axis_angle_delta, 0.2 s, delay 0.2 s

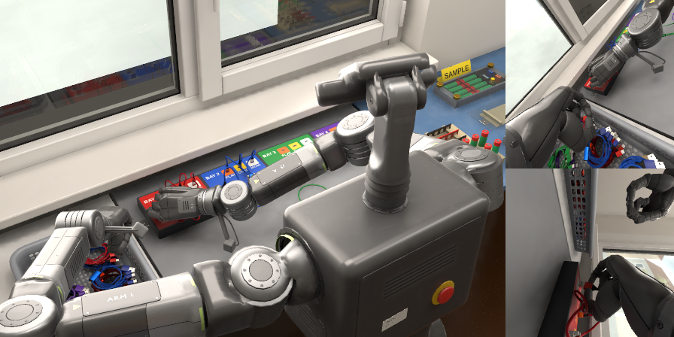R 572 159 52, 83 11 -54, 4 97 25, 4, tips 18 33 107, 18 59 109, 6 45 63, -10 44 56, -22 42 50. L 446 294 118, 4 -13 -99, -81 58 -11, 0, tips 17 -39 104, 20 -52 107, 7 -45 62, -10 -43 56, -22 -42 51. Base. Camera -482 551 1160, 64 -39 -67, -52 -85 0

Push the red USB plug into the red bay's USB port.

right position: 0.4 -0.3 -0.2; rotation: -0.61 -0.77 0.21 0.5; gripper: 0.0; thumb: 0.2 2.3 -1.5; index: 0.5 -2.3 -1.7; middle: 0.0 0.0 0.0; ring: 0.0 0.0 0.0; little: 0.0 0.0 0.0
left position: 0.0 0.1 -0.1; thumb: 0.2 -1.3 -0.7; index: 0.2 1.2 -0.8; middle: 0.0 0.1 0.4; ring: 0.0 0.0 0.2; little: 0.1 0.0 0.1
base: 0.0 0.0 0.0
